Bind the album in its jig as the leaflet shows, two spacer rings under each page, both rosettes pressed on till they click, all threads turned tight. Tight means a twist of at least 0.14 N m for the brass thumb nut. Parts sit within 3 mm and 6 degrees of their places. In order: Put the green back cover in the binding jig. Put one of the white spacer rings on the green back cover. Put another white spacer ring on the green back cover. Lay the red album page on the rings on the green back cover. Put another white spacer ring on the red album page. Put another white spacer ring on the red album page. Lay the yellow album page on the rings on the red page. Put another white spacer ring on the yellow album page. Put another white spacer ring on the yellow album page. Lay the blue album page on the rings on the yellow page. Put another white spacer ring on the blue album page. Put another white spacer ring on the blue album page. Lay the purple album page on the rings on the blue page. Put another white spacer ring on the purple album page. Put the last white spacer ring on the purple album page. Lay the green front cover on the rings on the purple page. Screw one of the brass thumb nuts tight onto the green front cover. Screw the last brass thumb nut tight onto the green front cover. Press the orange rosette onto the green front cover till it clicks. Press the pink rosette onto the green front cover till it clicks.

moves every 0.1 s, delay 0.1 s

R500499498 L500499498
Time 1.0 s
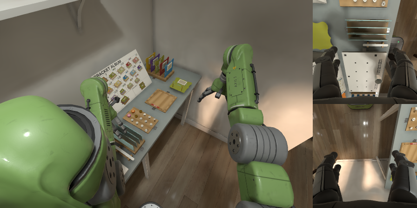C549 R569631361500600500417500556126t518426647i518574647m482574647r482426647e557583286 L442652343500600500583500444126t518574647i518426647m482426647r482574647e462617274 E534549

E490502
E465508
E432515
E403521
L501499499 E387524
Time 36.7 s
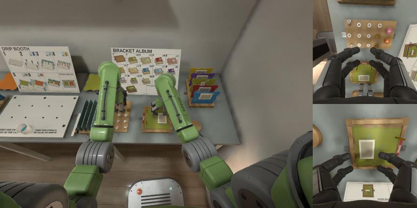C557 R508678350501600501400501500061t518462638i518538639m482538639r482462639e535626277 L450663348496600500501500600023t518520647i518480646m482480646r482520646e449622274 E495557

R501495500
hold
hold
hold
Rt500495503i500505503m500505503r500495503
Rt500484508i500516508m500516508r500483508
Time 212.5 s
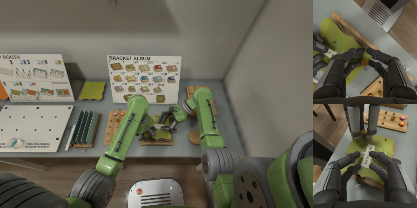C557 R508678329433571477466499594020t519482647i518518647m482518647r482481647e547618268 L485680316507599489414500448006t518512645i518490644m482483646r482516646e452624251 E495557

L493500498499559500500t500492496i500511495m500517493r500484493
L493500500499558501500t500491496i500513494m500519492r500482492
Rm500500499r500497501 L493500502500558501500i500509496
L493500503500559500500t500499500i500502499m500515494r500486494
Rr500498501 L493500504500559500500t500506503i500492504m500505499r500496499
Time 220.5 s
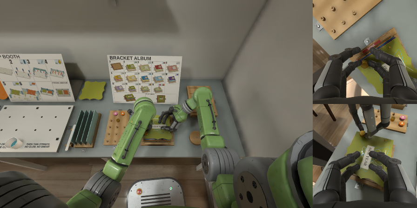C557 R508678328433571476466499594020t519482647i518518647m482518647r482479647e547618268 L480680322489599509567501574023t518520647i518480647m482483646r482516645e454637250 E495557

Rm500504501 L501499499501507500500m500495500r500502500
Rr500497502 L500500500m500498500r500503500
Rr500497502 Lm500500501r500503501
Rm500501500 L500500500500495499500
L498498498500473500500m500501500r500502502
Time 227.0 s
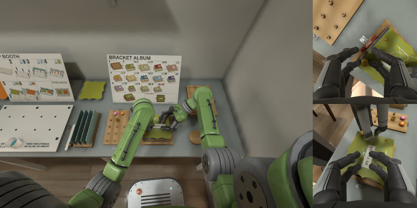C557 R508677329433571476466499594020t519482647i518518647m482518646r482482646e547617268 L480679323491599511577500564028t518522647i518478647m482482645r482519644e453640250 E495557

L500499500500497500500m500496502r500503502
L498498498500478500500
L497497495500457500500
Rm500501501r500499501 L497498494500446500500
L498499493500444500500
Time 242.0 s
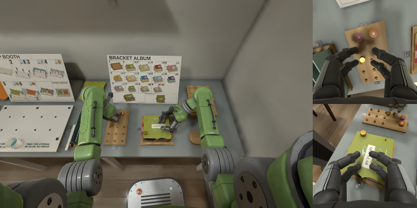C557 R508677329433571476466499594020t519482647i518518647m482519647r482482647e547618268 L435681342503599514598500481031t518524646i518477646m482476646r482523646e445616258 E495557

L492507495500472500500e501503496
Rr500496501 L494505496500482501500e500503498
Rm500501500 L497503498500492501500e500501499
L500500500500498500500
hold
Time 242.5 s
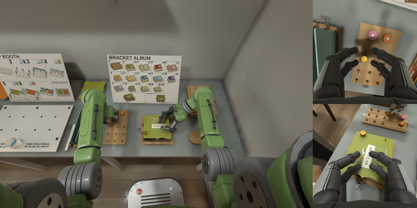C557 R508677329433571477466499594020t519482647i518518647m482519646r482482646e547618268 L432683341498599514598500518031t518524646i518477646m482476646r482523646e445616256 E495557

Rm500500501
hold
Rr500497502 L500502499
L500506499
L499510499
L499511499
L499510500t500496500i500505500m500504500r500496500
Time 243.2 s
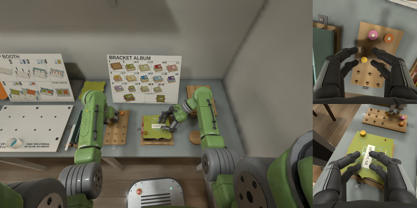C557 R508677329433571477466499594020t519482647i518518647m482519647r482481647e547618268 L432686341498599514598500517031t518524646i518477646m482476646r482523646e445617256 E495557

L499510500
L500508499t500496500m500504500r500496500
Lt500496500i500505500m500504500r500496500
Rm500499500 Lt500496500m500504500r500496500
L500501500t500496500m500504500r500496500
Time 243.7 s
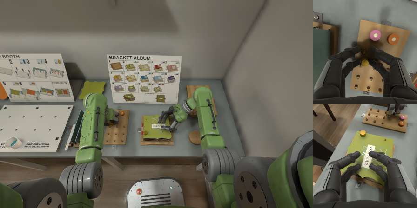C557 R508677329433571477466499594020t519482647i518518647m482519647r482482647e547618268 L431690341498599514598500517019t518518646i518483646m482481646r482519646e445618257 E495557

Rr500498502 L500501500t500497499i500504498m500505498r500495498
Lt500495497i500509496m500510496r500490496
L500497499t500491496i500514494m500515494r500484494
L501489500m500515494
L508481502500499500500t500496499
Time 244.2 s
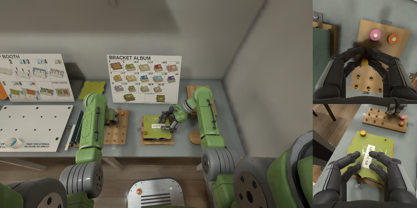C557 R508677329433571477466499594020t519482647i518518647m482519647r482482647e547618268 L431690341498599514598500517004t518510644i518490644m482484646r482516646e445618257 E495557

L520476504500498500500t500501500i500500501m500511496r500490496
Re500501499 L532475507500497500500t500506502i500493503m500503499r500498499e506496504
Rr500497501e500500499 L542476510500495500500t500506502i500493503e508499508
Rm500498500 L548482511500494500500t500501500i500499500m500508497r500491497e510495512
L553489512500494500500t500494498i500508496m500514495r500485494e513492516
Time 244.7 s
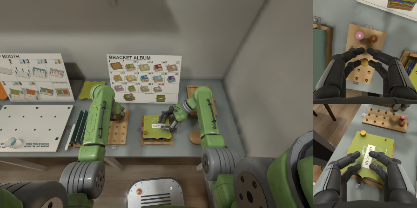C557 R508677329433571477466499594020t519482647i518518647m482519647r482482647e547617268 L444678344497599514597500522006t518513645i518490644m482483646r482517646e447615258 E495557

L555495513499494499500t500493497i500510495m500515494r500484494e515493519
L555498512500494499500i500507497e517493521
Rm500498499r500498501e500505498 L549500511500495499500t500498499i500503499
L539501508t500504502i500495503m500505499r500495499
L524501505500499500500t500506503i500492504m500503500r500498500
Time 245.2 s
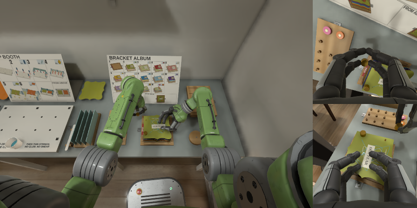C557 R508677329433571477466499594020t519482647i518518647m482518647r482481647e547617268 L472675350495599513594501533000t518509643i518496642m482484645r482516645e456612268 E495557

L510500502t500505502i500493503r500497499
Rm500499500 Lt500499500i500501499m500509497r500491497
Lt500493497i500510495m500515494r500485494
Rr500498502 Lt500493497m500515494r500485494
hold
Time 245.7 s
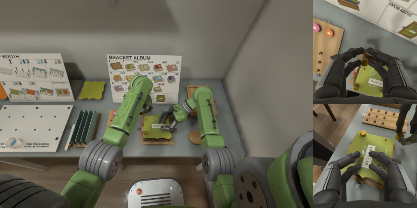C557 R508677329433571476466499594020t519482647i518518647m482518646r482482646e547617268 L479675352495599513594501534002t518511644i518493643m482484646r482516646e458611270 E495557

L501499497t500499500i500501500m500513495r500487495
L503500490t500506502i500492503m500503499r500497499
Rm500499501 L505501483
L506501481t500505503i500491504m500501501r500499501
Rr500497502 L505502484t500502502m500502501
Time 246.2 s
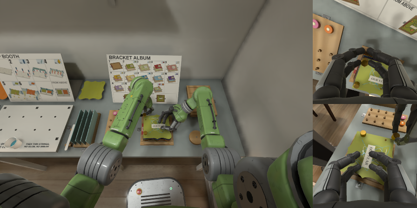C557 R508677329433571476466499594020t519482647i518518647m482518647r482482647e547617268 L480676347495599513594500534008t518514645i518490644m482483646r482517646e458612265 E495557

L503503491m500503500r500497500
Rm500501500 L500504497
L500504500m500504499
L500503500r500496499
Lm500505499
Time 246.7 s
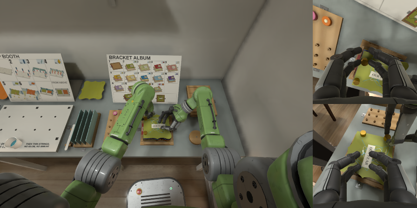C557 R508677329433571477466499594020t519482647i518518647m482518647r482482647e547617268 L481677344495599513594501534013t518515647i518486646m482483647r482517647e457613264 E495557

L500501499r500496499
Lm500505498r500495499
Lm500506498
hold
Rr500496501 Lr500494498
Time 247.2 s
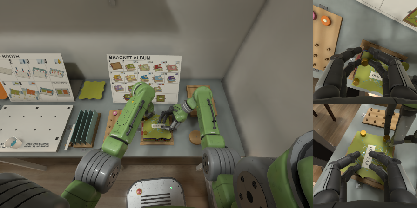C557 R508677329433571476466499594020t519482647i518518647m482518647r482482647e547617268 L481678344495599513594501534013t518515647i518486646m482484647r482517648e457613264 E495557

L500497499
L500494499m500506498r500493497
L500494499
L500496499
Rm500502501 L500500498
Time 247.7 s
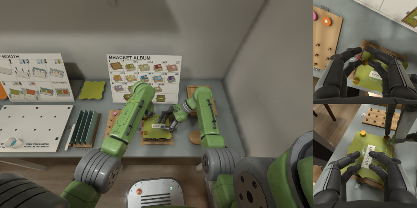C557 R508677329433571476466499594020t519482647i518518647m482517646r482482646e547617268 L481676343495599513594500534013t518515647i518486646m482487646r482514646e457612263 E495557

Rr500497502 L500503499m500501499
L500504499m500500499r500498499
L500506499m500499500r500498500
Lr500499500
Rr500496502 Lm500500501r500500501
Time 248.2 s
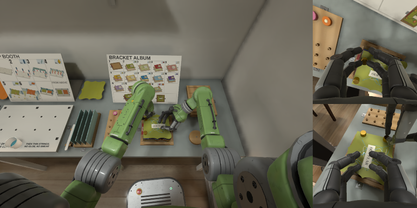C557 R508677329433571477466499594020t519482647i518518647m482518647r482482646e547617268 L482676344495599513594500534013t518515647i518486646m482487645r482512645e457612264 E495557

L499506499m500499501r500501501
Lm500499502
Lr500502502
L499504499m500498502r500503502
Rr500495502 L499500499r500503502
L499499499m500497502r500504502
Rm500502501 L499500501
L500501501m500499500r500504501
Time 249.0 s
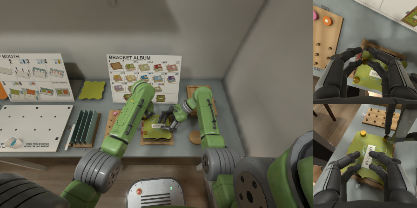C557 R508677329433571477466499594020t519482647i518518647m482518646r482482646e547617268 L481676343495599513594500534013t518515647i518486646m482485647r482513646e457612263 E495557

L500503501m500500499
L500504500
L500504500
Rm500503501r500495502 Lr500499500
Lr500498500
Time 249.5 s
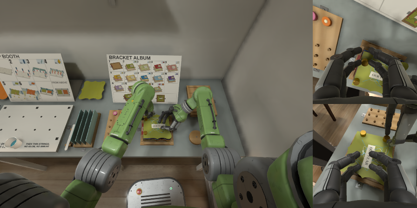C557 R508677329433571477466499594020t519482647i518518647m482518647r482482646e547617268 L481677344495599513594501534013t518515647i518486646m482484647r482518647e457612264 E495557

L500501499m500502500
Lr500497499
hold
Lm500503500r500497499
Lm500503499r500496499
hold
Lm500503499r500496498
Rm500504501 Lr500495498
Lm500504499
hold
Lr500495498
L500501499r500494498
L500502499500500499500
Rr500494502 L502501499500514499500m500505498
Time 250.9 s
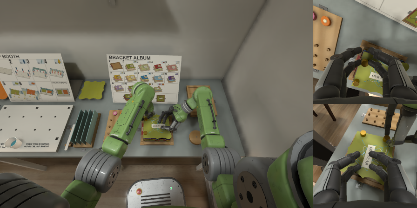C557 R508677329433571476466499594020t519482647i518518647m482518646r482482646e547617268 L481678344495599513594500534013t518515647i518486646m482484647r482516647e457613264 E495557

L505501500500537500500r500494498
L507501499500552500500
L508500498500556500500r500493498
Rr500494503 L508501496500557500500m500505499
L507501494500557499500r500492498
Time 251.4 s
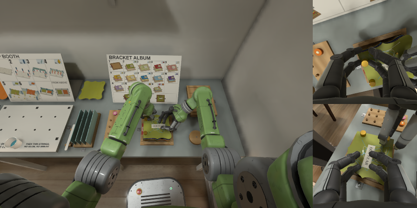C557 R508677329433571476466499594020t519482647i518518647m482518646r482482646e547617268 L485678343506599512591500458013t518515647i518486646m482484646r482517647e456615263 E495557

L505500493500557499500
Rm500504501 L503500492500557500500r500492498
L502501491500557500500m500506498
L500501491500557500500
L498500491500556500500m500507498
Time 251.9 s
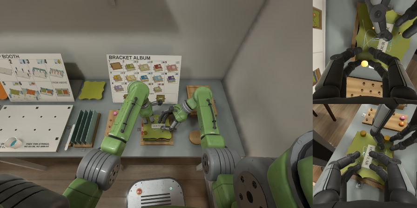C557 R508677329433571476466499594020t519482647i518518647m482519647r482482647e547617268 L488678339514599500497500400014t518515647i518486646m482484647r482516647e456617266 E495557

Rr500493502 L496500492499556500500r500492497
Rm500503501 L494501493499557500500
Rm500502501 L493500494500557500500m500508498r500492497
L492500495500557500500
L491500497500557500500
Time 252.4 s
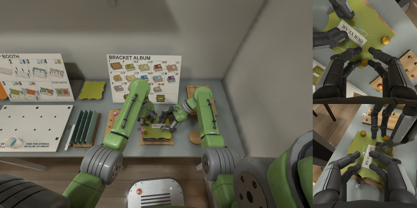C557 R508677329433571477466499594020t519482647i518518647m482519647r482482647e547617268 L486678335508599489417500444014t518515647i518486646m482483647r482515647e457618269 E495557

L491500499500557501500m500509497r500492497
L491500500500557501500
Rr500493502 L491500502500557501500
L492500504500556500500m500510497
L493500505500556500500
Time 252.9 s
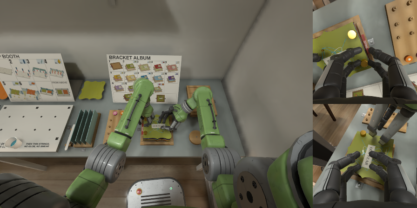C557 R508677329433571477466499594020t519482647i518518647m482519647r482482647e547617268 L481678335493599488411500546014t518515647i518486646m482483647r482515646e459621270 E495557

L494500506500556501500
L496500507500556501500
Rm500502502 L497500508500556500500m500511496
L499500508500557500500
L501500508501557500500i500499500r500492498
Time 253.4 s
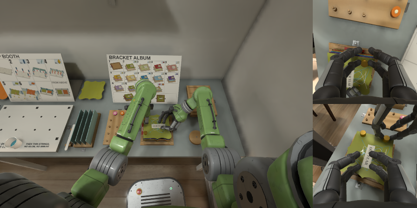C557 R508677329433571477466499594020t519482647i518518647m482518647r482481647e547617268 L478678339486599499496500600014t518515647i518486646m482484647r482515646e459627269 E495557

L503500508501556500500t500506500i500493500m500504497r500498498
Rm500503501 L505500507500556500500t500507500i500492500m500502497r500500498
L504500505500542500500i500494500m500501497r500501498
L502499502501519500500m500500498r500502499
Lm500499499
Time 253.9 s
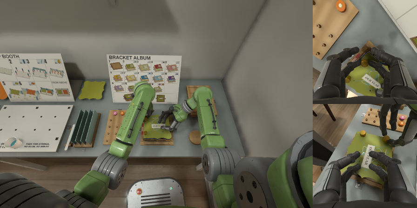C557 R508677329433571477466499594020t519482647i518518647m482518647r482481647e547617268 L480678343491599511576500565027t518522647i518478646m482483645r482517645e459633266 E495557

Rr500495502 L500500499500500500500m500498500r500503500
Lm500498501r500503501
Rm500503501 Lm500496502r500503502
Lr500502501
L499499497500485500500
L498499494500463500500m500499501
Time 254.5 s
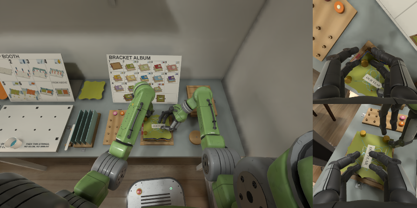C557 R508677329433571477466499594020t519482647i518518647m482518647r482481647e547617268 L480678343491599511575500566028t518522647i518478646m482479646r482522647e458633266 E495557

L498500492500448500500
Rr500495502 L498500492500444500500
Rm500503500 L499500492500444500500
L500500492500444500500
L502500493500443500500
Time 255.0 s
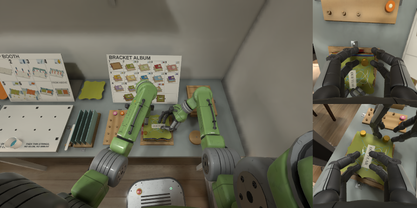C557 R508677329433571477466499594020t519482647i518518647m482518647r482482646e547617268 L479678338486599499488499599028t518522647i518478646m482478647r482522646e459628268 E495557

L504499494500443500500
Rm500502501 L505499494500444500500
L505500495500444500500
L506500497500444499500
L507500498500444499500
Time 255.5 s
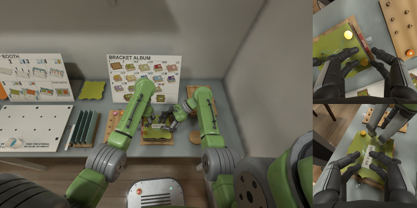C557 R508677329433571476466499594020t519482647i518518647m482519646r482482646e547617268 L481678335494599488407499537028t518522647i518478646m482478647r482522646e459620270 E495557

L507500499499444500500e497494500
L507500501499444500500
L506499503500444500500
Rm500501501 L506499504500444500500
Rr500495503 L505500505500444500500
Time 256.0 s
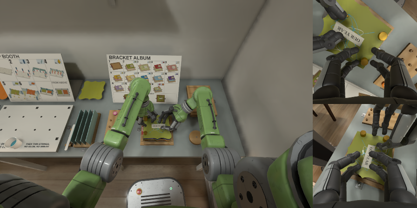C557 R508677329433571476466499594020t519482647i518518647m482519646r482482646e547617268 L485678336508599488422499438028t518522647i518478646m482478647r482522646e458616270 E495557

L503500506501443500500
L502500506501444500500
L501500506500444500500
L499500507500444500500e498500492
Rr500494502 L498499507501444500500e499501492
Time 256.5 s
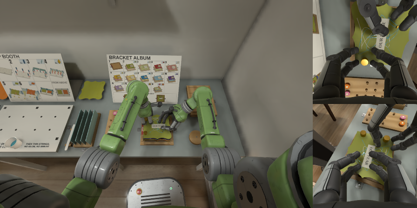C557 R508677329433571476466499594020t519482647i518518647m482519647r482482647e547617268 L487678340514599501517499401028t518522647i518478646m482478647r482522646e456613266 E495557

L496499506501444500500e499500492
L495500505500444500500e500502494
L494501503500444500500e501502496
L494501502500444500500t500499500m500501500e502500497
L493500501501444500500t500494500i500505500m500505500r500496500e502498499
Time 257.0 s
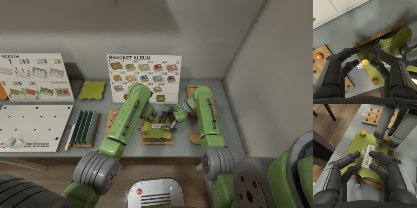C557 R508677329433571476466499594020t519482647i518518647m482518647r482482647e547617268 L484679343505599513594499466028t518522647i518478646m482478647r482522646e456614262 E495557

Rm500501501 L493501499500444501500m500505500e503500501
L495501499500458501500t500494500i500505500m500505500r500496500
L498500500500481500500i500505500m500504500r500496500
Rm500501500 Li500501500r500499500
Lt500496498i500506498m500507497r500494498
